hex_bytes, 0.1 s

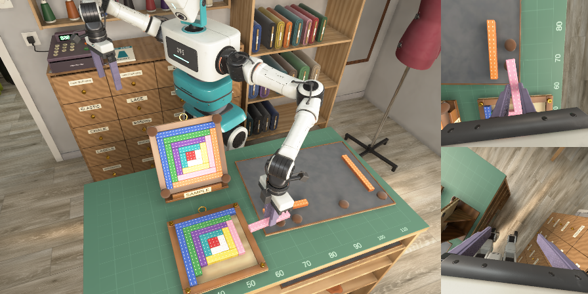R -445 595 1048, 0 100 0, -69 0 72, 128. L 168 859 576, -1 100 1, 39 2 -92, 23. Base. Camera 939, 0 68 74, 100 0 0

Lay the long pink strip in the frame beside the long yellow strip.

8008008008008008000007568E680B7F78037CEFFF800800800
